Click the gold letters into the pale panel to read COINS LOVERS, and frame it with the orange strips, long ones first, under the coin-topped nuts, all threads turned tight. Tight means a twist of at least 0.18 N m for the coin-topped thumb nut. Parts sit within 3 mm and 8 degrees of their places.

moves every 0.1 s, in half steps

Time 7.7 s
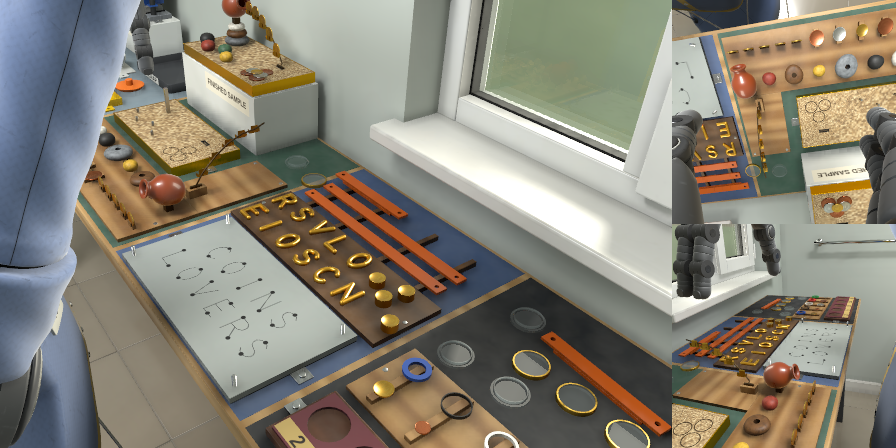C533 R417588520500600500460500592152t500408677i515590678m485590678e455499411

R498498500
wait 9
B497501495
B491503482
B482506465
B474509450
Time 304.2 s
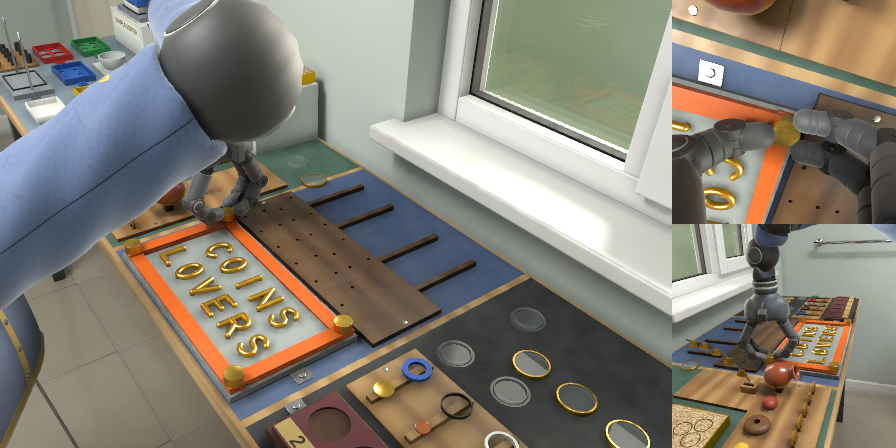C533 R455651487499600500567501574014t500481658i515517660m485517660e477547381

hold
R498498502500500500500
Rt500509496m500490494
hold
hold
hold
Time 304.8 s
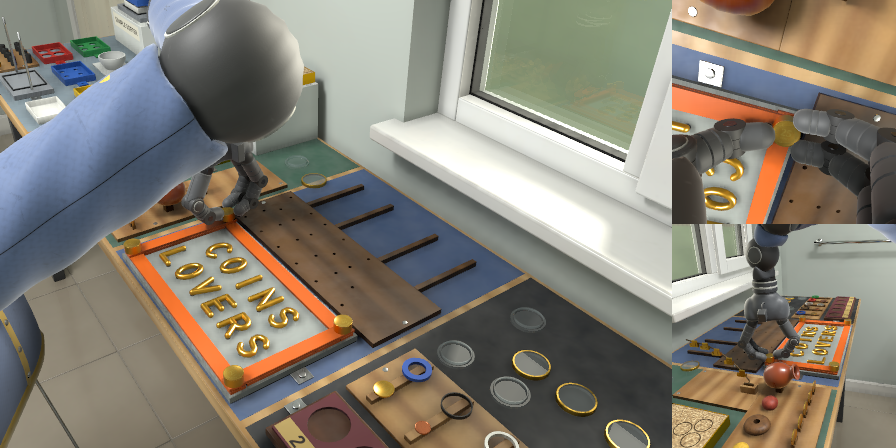C533 R455651487499600500567501574014t500481658i515517660m485517660e477547381

R498500502500498500500t500504498i500495498m500495497e496492499
R498502502500494500500t500499500i500499500m500499500e490484498
R498502502500494500500t500498500i500502500m500502500e486480500
R498500502500488500500t500498500i500503500m500503500e484478499
R498500502500456500500t500497500i500504500m500504500
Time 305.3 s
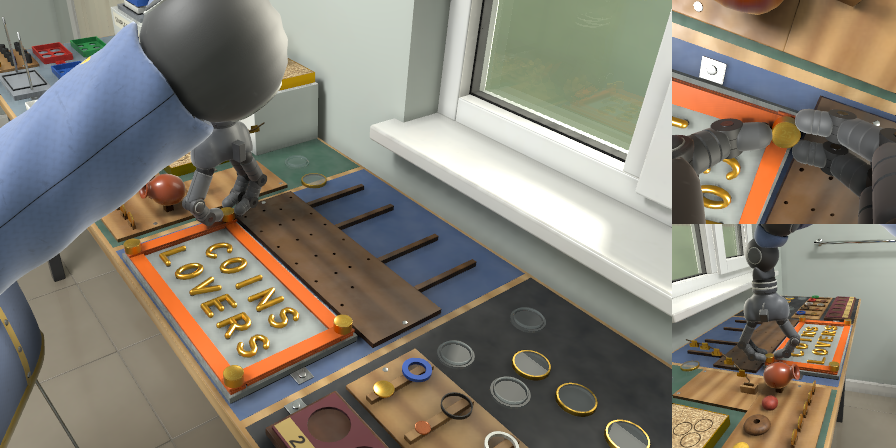C533 R455651487499600500562501578018t500478658i515519660m485519660e474542381

R500500500500424500500e482476499
R500498502502406500500t500498500
R500496500502402500500t500499500i500501500m500502500e480472499
R500498500500400500500i500501500m500501500
R500498502500400500500e475472502
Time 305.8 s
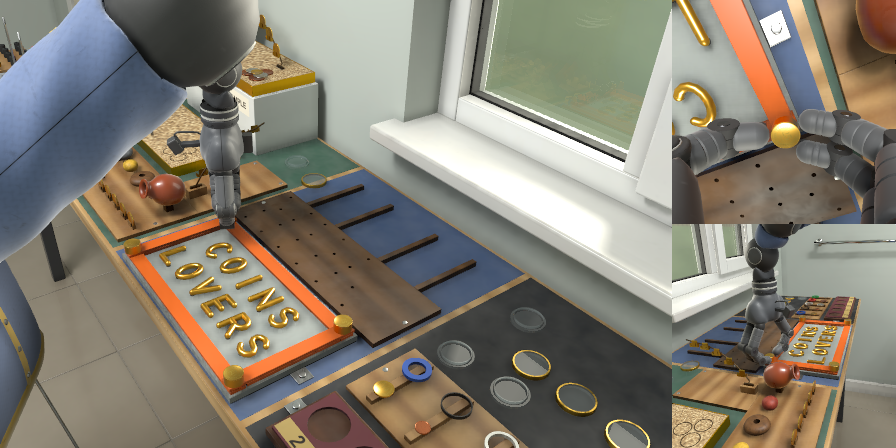C533 R455651487499600500484500599024t500476658i515522660m485522660e469534381

R500498502502404500500t500500501
R498498502502410500500e490488498
R500498502500414500500
R500498502500410500500
R498498502500404500500
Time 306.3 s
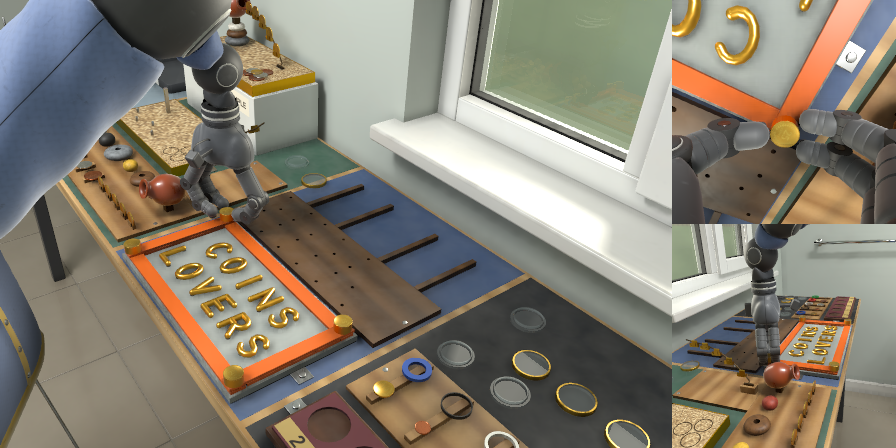C533 R456651487499600499410500543024t500476659i515522660m485522660e463529381

R498498502502402500500e473472504
R498498502502400500500
R498498502502400500500
R498498502500400500500e468472507
R498498502500400498500
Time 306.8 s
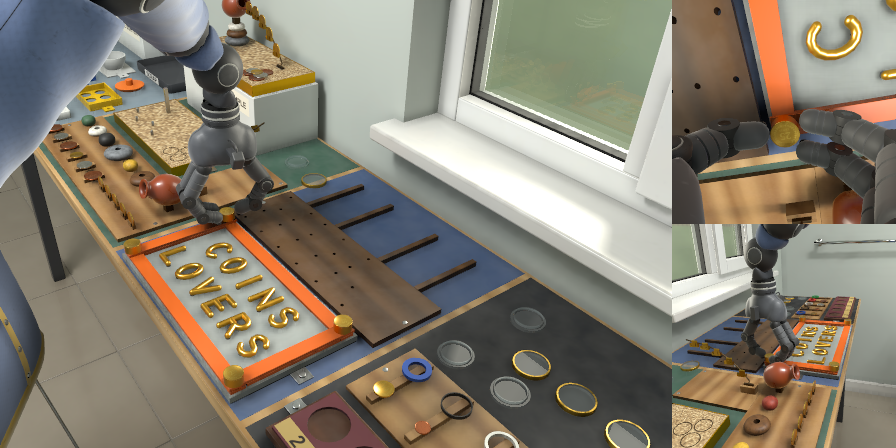C533 R456651487499600499412499453024t500476659i515522660m485522660e455521383

R496498501502400498500
R498498500502400500500e466472507
R500498500500400500500
R498496502500400500500
R496498501500400500500e462476512
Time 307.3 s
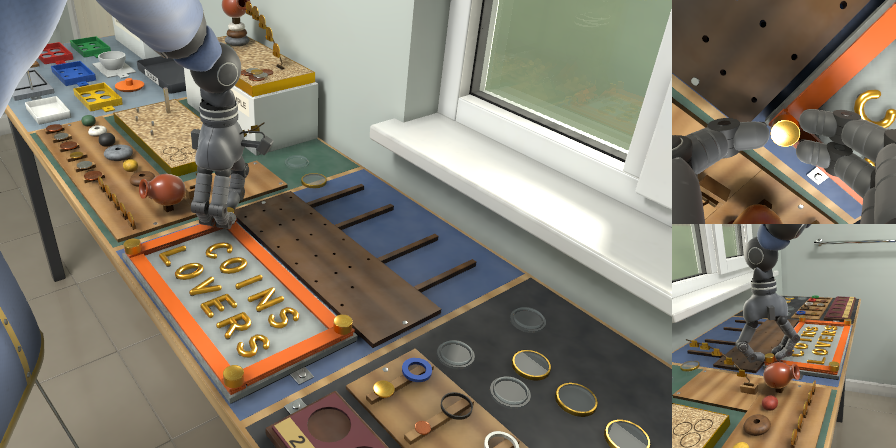C533 R455651487499600499486499401024t500476659i515522660m485522660e445513386

R498498502502400500500
R498498500502400500500e460476512
R498498500500398500500
R498498500500396500500
R498498500502396500500
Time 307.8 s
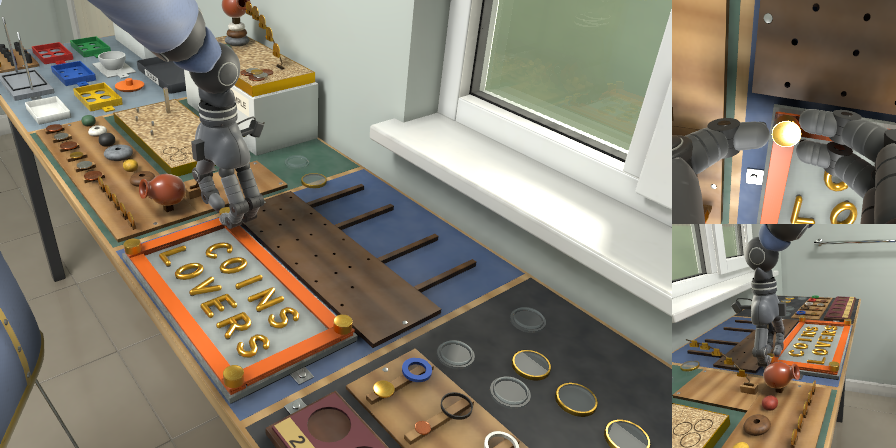C533 R455651487500600499573500432024t500476659i515522660m485522660e433506390

R500496500502394500500e455480517
R498498500500396500500
R498498500500416500500
R498498500500456500500
hold
